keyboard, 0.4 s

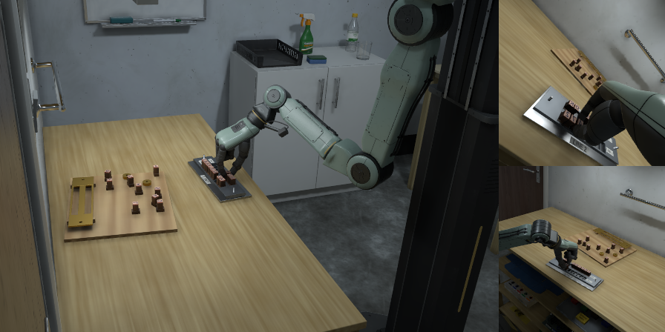R -33 729 1477, -13 99 10, -92 -9 -37, 1, tips 20 42 149, 21 72 150, 8 54 76, -13 51 67. Base. Camera 774, 2 43 90, 100 -4 0

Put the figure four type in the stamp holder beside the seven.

> f3 thumb -1 -8 2 index -1 7 2 ring 0 -1 0
